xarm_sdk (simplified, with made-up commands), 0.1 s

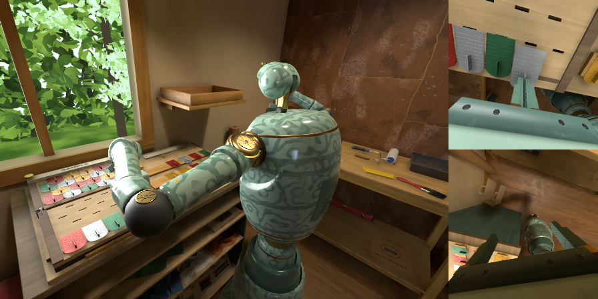R 337 -431 240, 0 1 -100, -86 -50 -1, 110. L 318 485 92, -5 0 -100, 1 -100 0, 3. Base. Camera -266 687 567, 62 -68 -40, -72 -69 6
right.set_servo_cartesian([336.8, -431.2, 240.4, -179.6, 0.2, -59.9])
right.set_gripper_position(850)
left.set_servo_cartesian([318.2, 485.3, 91.8, -180.0, 2.8, 0.4])
left.set_gripper_position(22)
base.move(0.0, 0.0, 0.0)

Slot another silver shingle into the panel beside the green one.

right.set_servo_cartesian([337.2, -431.3, 240.3, -179.6, 0.2, -59.8])
left.set_servo_cartesian([317.9, 485.5, 87.5, -179.6, 3.0, 0.4])
left.set_gripper_position(0)
base.move(-0.1, 0.2, 0.0)
